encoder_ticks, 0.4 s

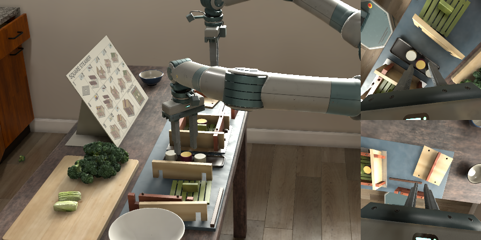R joints 115 42 -108 91 -72 89 46, 646 -285 164, 0 0 -100, 0 -100 0, 20. L joints 105 28 -110 87 104 -79 11, 672 159 63, 0 0 -100, 70 71 0, 49. Torso joints 624. Base. Camera 303 1793 976, 20 -88 -44, -98 -20 -5
3353,2527,820,3081,1225,3059,2567,20,3246,2366,800,3036,3234,1153,2169,49,624,0,0,2048

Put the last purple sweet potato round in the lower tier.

3353,2527,820,3082,1225,3059,2567,20,3223,2366,795,3038,3215,1168,2173,49,624,0,0,2048
